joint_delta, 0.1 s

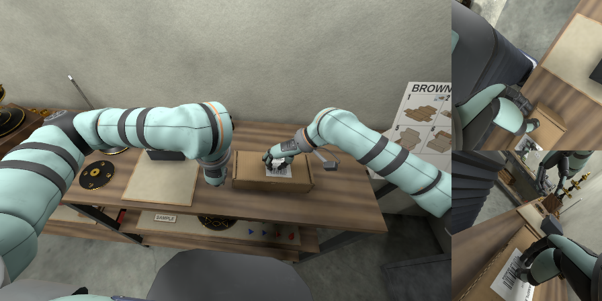R joints 44 47 -45 104 107 -79 -17, 420 -106 76, 0 1 -100, 1 100 1, 14, tips 12 26 104, 18 52 105, 3 52 105. L joints 66 36 -57 131 113 -127 -42, 353 47 175, 73 -16 -67, 67 0 74, 17, tips 13 -25 104, 18 -54 105, 4 -54 106. Torso joints 305. Base. Head 6 50. Camera 103 7 575, 59 7 -81, 10 -99 -1

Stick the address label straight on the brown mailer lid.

R496500499499499501496501t500500500i500500500m500499500 L499500500498500500499499t500500500i500500500m500500500 B500500500
